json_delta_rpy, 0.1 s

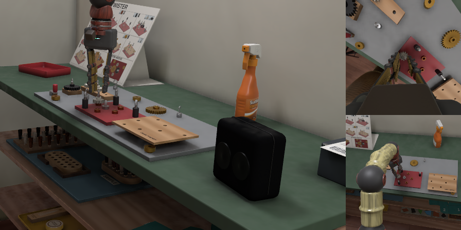R 582 142 86, 0 0 -100, 79 -62 0, 25. Base. Camera 68 -1362 435, 44 86 -26, 89 -44 7

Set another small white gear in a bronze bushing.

{"arm": {"position": {"x": 3.9, "y": 13.5, "z": 8.7}, "grip": 0.22}}
